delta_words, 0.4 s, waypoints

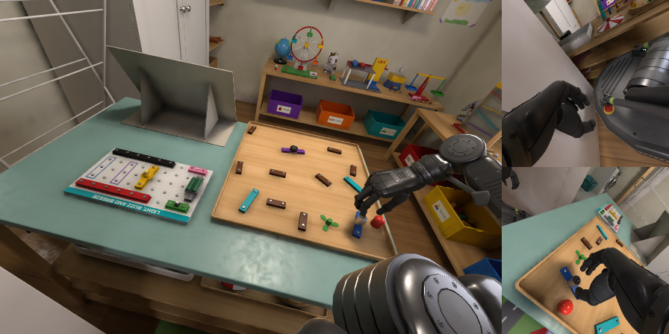R 381 409 336, 0 100 0, -100 0 1, 34, tips 15 22 124, 24 71 125, 6 71 125, -10 41 66, -21 39 59. L -139 806 -314, 8 99 15, 21 13 -97, 31, tips 15 -23 124, 21 -70 126, 4 -70 125, -12 -71 122, -28 -73 109. Base. Head -45 34. Camera 1246, 9 66 74, 99 -14 0

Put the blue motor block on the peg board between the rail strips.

R left 6 down 36 tipaway 0 open 1t500500500i500501500m500500500r500500500l500500500 L right 0 close 1t500500500i500500500m500500500l500499500 B500500500
